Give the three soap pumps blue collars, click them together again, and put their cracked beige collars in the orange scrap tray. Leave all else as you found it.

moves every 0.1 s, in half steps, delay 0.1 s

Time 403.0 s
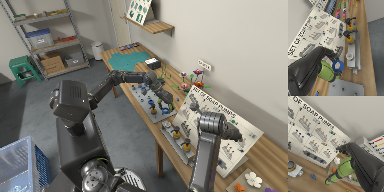C540 R562645340499600499589501545096t515488623i521606624m504606625r487607622l472604602e514638273 L516672416499600500415500552034t515477624i524428625m506428625r490458556l478458551e436643472

L505534450500506498500
L502540474
L499534492
L498522498e500504500
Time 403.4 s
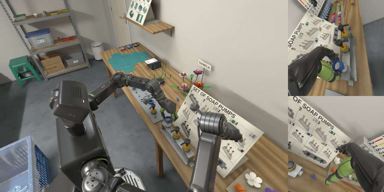C540 R562645340499600499589501545096t515488623i521606624m504606625r487607622l472604602e514638273 L518678404500600500417500556034t515477624i524428625m506428625r490458556l478458551e443645467

L498510500
hold
hold
hold
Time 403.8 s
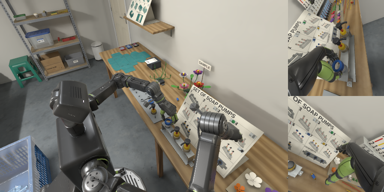C540 R562645340499600499589501545096t515488623i521606624m504606625r487607622l472604602e514638273 L518681404500600500417500555034t515477624i524428625m506428625r490458556l478458551e443646467

hold
hold
L496498502
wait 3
L496508502
L494516502
L494516502
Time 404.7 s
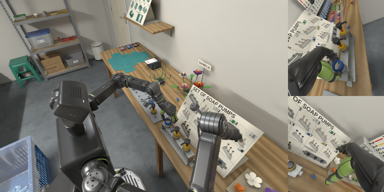C540 R562645340499600499589501545096t515488623i521606624m504606625r487607622l472604602e514638273 L518681404500600500417500556034t515477624i524428625m506428625r490458556l478458551e442647468

L496512502
L498510502
L498508502
L498508502
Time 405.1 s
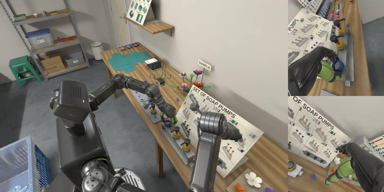C540 R562645340499600499589501545096t515488623i521606624m504606625r487607622l472604602e514638273 L517685404500600500417500556034t515477624i524428625m506428625r490458556l478458551e442648468

L498508500
hold
hold
hold
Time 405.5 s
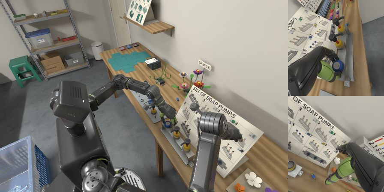C540 R562645340499600499589501545096t515488623i521606624m504606625r487607622l472604602e514638273 L517687404500600500417500555034t515477624i524428625m506428625r490458556l478458551e442649468

L496502502
L496508502t502483496i498509498m500508497r500499500
Lt501494499i499503499m500503499
L498502500t500501500i500499500m500499500r500501500
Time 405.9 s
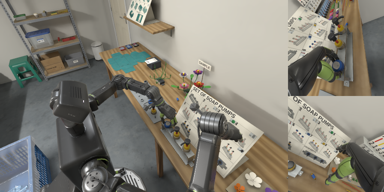C540 R562645340499600499589501545096t515488623i521606624m504606625r487607622l472604602e514638273 L517688404500600500417500556034t515477624i524428625m506428625r490457556l478458551e442650468

Lt500503500i501497500m500497500r500501500
Lt500505500i500495500m500495500
Lt500508500i500493500m500492500r500501504l500502503
Lt500506500m500495500l500501503
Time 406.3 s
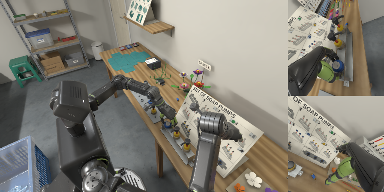C540 R562645340499600499589501545096t515488623i521606624m504606625r487607622l472604602e514638273 L517689404500600500417500555043t515481624i524424625m506424625r490458556l478458551e442650468

Li500498500m500498500r500501507l501502506
Ll500501502
Lr500500504l500500502
L498494502r500500502l501501503
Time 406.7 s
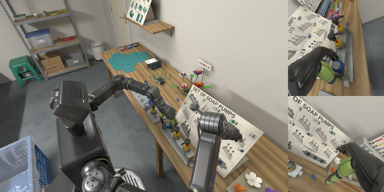C540 R562645340499600499589501545096t515488623i521606624m504606625r487607622l472604602e514638273 L517689404500600500417500556051t515486624i524420625m506420625r490460563l478460556e442650468

L496480504r500500502
L495460508500498500500l501501503
L486440525500494500500
L477432547500490500500t500495500i500505500m500505500
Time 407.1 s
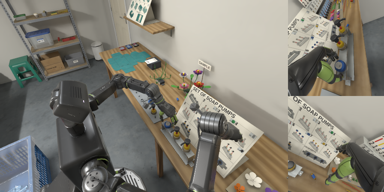C540 R562645340499600499589501545096t515488623i521606624m504606625r487607622l472604602e514638273 L517683405500600500416500555051t515486624i524420625m506420625r490460566l479461559e442648468

L465450574500484500500
L458476591500480500500t500499500i500501500m500501500e427490541
L455494599500478500500t500494500i499502500m500502500
L455502601500478500500t500499500m500501500
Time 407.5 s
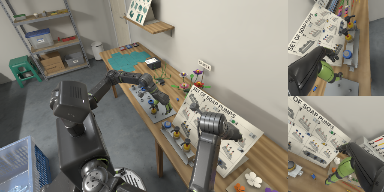C540 R562645340499600499589501545096t515488623i521606624m504606625r487607622l472604602e514638273 L509675422501600500410501543044t515483624i524424625m506424625r490460566l479461559e430644475

L455510599500478502500t501493499i499504499m500504499r500500499l500500499
L457516595500480502500t500500501i500501500m500501500r500500501l500500501
L465528578500484500500t500501500i500499500l500500501
L474542556500488500500m500499501r500500501l500500501
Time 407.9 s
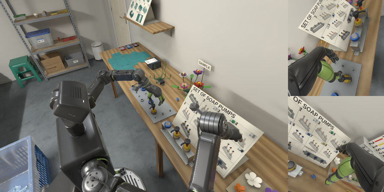C540 R562645340499600499589501545096t515488623i521606624m504606625r487607622l472604602e514638273 L500678442500600499404500529037t515479624i523426625m506426625r490460566l479461559e413647482

L484552533500492500500e468514506
L491556517t500501500
L495560508502498500500
L496560502
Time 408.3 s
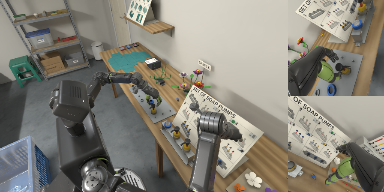C540 R562645340499600499589501545096t515488623i521606624m504606625r487607622l472604602e514638273 L497689449500600500403500524041t515481624i523425625m506425625r490460567l479461560e405650483

L498548498
L498536498
L498520500
L498510500
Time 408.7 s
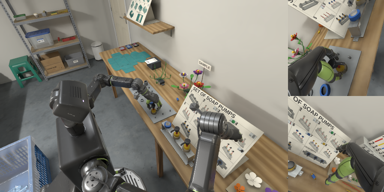C540 R562645340499600499589501545096t515488623i521606624m504606625r487607622l472604602e514638273 L497699449500600500403500524041t515481624i523425625m506425625r490460567l479461560e404655483

hold
hold
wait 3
L500498498
hold
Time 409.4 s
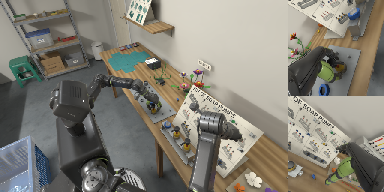C540 R562645340499600499589501545096t515488623i521606624m504606625r487607622l472604602e514638273 L497700449500600500403500524041t515481624i523425625m506425625r490460567l479461560e404655483

hold
hold
L496502498t500496500i500501500m500502499r500500499l500500499
L494506498t501486498i500506499m500507498r500500497l500500498
Lt500490500i500510500m500511500r500500499l501500500
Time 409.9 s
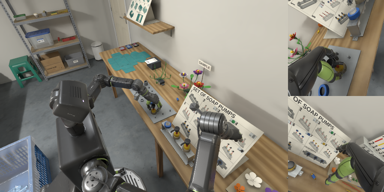C540 R562645340499600499589501545096t515488623i521606624m504606625r487607622l472604602e514638273 L497701449500600500403500524040t515481624i523425625m506426625r490460566l479461560e404655483

Lt500490501i500511501m500511501r500500501
Lt500503501m500503501l500500501
Lt501486495i499502498m500503497r500500499l500500499
Lt503470487i499508495m499509494r500500497l500500497
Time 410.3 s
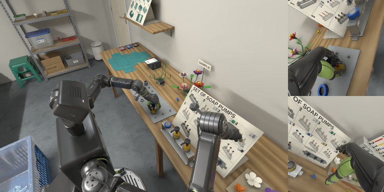C540 R562645340499600499589501545096t515488623i521606624m504606625r487607622l472604602e514638273 L497701449500600500403500524025t515474625i524434626m506434626r490460566l479461560e404655483

L498498500t504466485i498510495m499511494
L498480500t502478492i499511497m500510496r500500497l501499497
L498458500t502478492i498515496m500513495r500500497l501499497
L498428500
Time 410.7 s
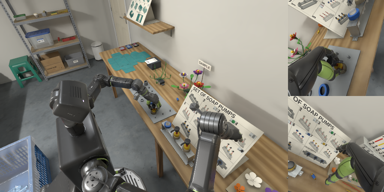C540 R562645340499600499589501545096t515488623i521606624m504606625r487607622l472604602e514638273 L497700449500600500403500524021t516468622i523431625m505433624r490460563l479461557e404655483

L502406494r500500497l500500498e514462501
L509398479500504500500l500500498
L517406459500510500500r500499497l500500498
L529428434500514500500
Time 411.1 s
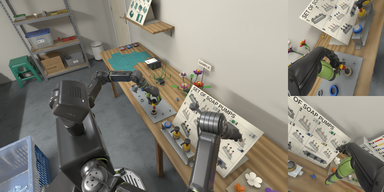C540 R562645340499600499589501545096t515488623i521606624m504606625r487607622l472604602e514638273 L498680446500600500403500526021t515469623i523432625m506433624r490460559l479460553e407648483

L538450416500518500500
L541468405500520502500r499499498l500499499e584478472
L541476403500522500500e580478467
L543478403500522498500e581482461
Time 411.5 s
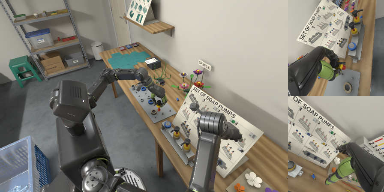C540 R562645340499600499589501545096t515488623i521606624m504606625r487607622l472604602e514638273 L507670428499600500408499539021t515469623i523432625m506433624r490458557l479460552e422643479

L541480405498520500500e581488455
L538486412498520500500r500498499l500499499e573492455
L531498428500516498500e555494462
L517512455500510498500
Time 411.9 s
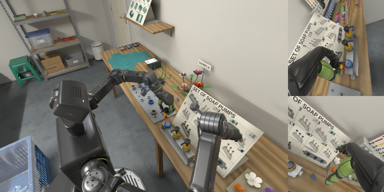C540 R562645340499600499589501545096t515488623i521606624m504606625r487607622l472604602e514638273 L516667408499600500415499553021t515469623i523432625m506433624r490457556l478459551e439640469

L505520480
L500518494
L498510498
hold
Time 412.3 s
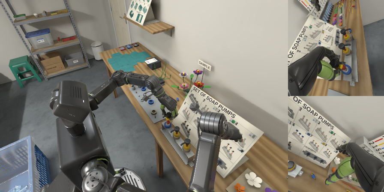C540 R562645340499600499589501545096t515488623i521606624m504606625r487607622l472604602e514638273 L518671404500600500416500555021t515469623i523432625m506433624r490457556l478458551e443641466

hold
L498498502500502500500
hold
hold
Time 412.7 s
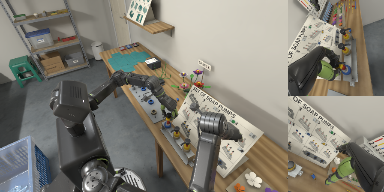C540 R562645340499600499589501545096t515488623i521606624m504606625r487607622l472604602e514638273 L518671403500600500417500556021t515469623i523432625m506433624r490457556l478458551e444641466

hold
hold
L496498502
hold
hold
L498498502
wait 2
L494496504
L492496505
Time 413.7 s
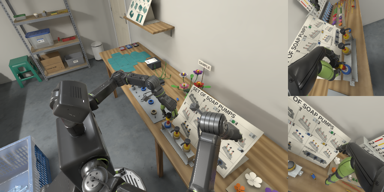C540 R562645340499600499589501545096t515488623i521606624m504606625r487607622l472604602e514638273 L518671404500600500417500556021t515469623i523432625m506433624r490457556l478458551e443641466

L492498503
L492502501
L498508502
L504512502
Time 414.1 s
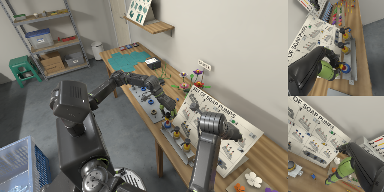C540 R562645340499600499589501545096t515488623i521606624m504606625r487607622l472604602e514638273 L517672404500600500417500556021t515469623i523432625m506433624r490457556l478458551e442642467

L502518502
L498524500
L496526500
L494522502
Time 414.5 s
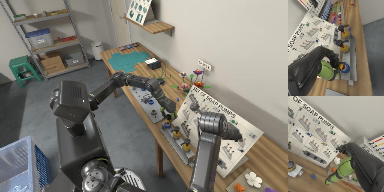C540 R562645340499600499589501545096t515488623i521606624m504606625r487607622l472604602e514638273 L517676405500600500417500556021t515469623i523432625m506433624r490457556l478458551e443644467

L494512502
L496506502
hold
hold
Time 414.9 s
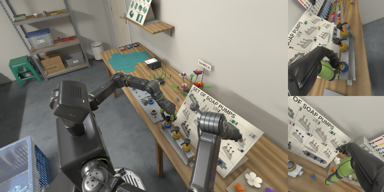C540 R562645340499600499589501545096t515488623i521606624m504606625r487607622l472604602e514638273 L517679405500600500417500556021t515469623i523432625m506433624r490457556l478458551e442646468

hold
L496504500
L494510500
L496514500
L502514502
